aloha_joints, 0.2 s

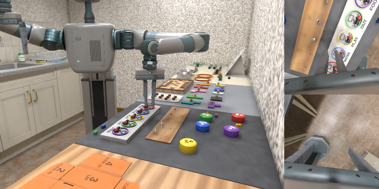R joints 128 56 -99 123 -60 97 -112, 441 -279 316, 0 0 -100, 0 -100 0, 128. L joints 87 69 -91 127 -93 87 -114, 462 356 74, 0 0 -100, 12 -99 0, 23. Torso joints 695. Base. Camera 1416 322 387, -96 0 -27, 0 100 0
[1.523, 1.198, -1.596, 2.221, -1.628, 1.524, -1.993, 0.18, 2.230, 0.975, -1.736, 2.155, -1.055, 1.689, -1.962, 1.00, 0.695, 0.000, 0.000, 0.000]

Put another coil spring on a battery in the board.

[1.523, 1.232, -1.581, 2.087, -1.614, 1.528, -2.162, 0.18, 2.229, 0.975, -1.736, 2.154, -1.055, 1.689, -1.962, 1.00, 0.695, 0.000, 0.000, 0.000]
